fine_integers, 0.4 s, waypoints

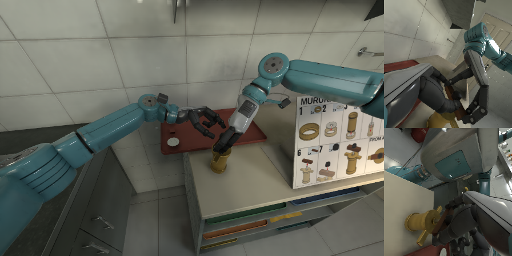R 470 -171 151, 24 28 -93, -76 65 0, 80, tips 14 0 126, 25 91 128, 6 99 126. L 495 -149 171, -73 -60 -34, -63 77 -1, 29, tips 16 -17 124, 15 -78 126, 7 -44 74. Base. Head -10 40. Camera 183 -15 456, 75 -13 -64, -17 -98 0
46957,-17128,15079,-11657,25312,2228,7974,1400,50,12603,2473,9118,12774,637,9930,12562,49459,-14896,17110,6496,-18383,4638,2923,1562,-1658,12412,1459,-7806,12575,657,-4356,7403,0,0,0,-1749,6987

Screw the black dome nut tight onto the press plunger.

46944,-17060,15078,-11654,25300,2237,6497,1453,3042,12598,2093,8676,12832,841,7458,12357,52878,-10607,18790,7571,-18016,5321,2840,1570,-1668,12414,1456,-7615,12481,658,-4358,7415,-1,-99,0,-1743,6988
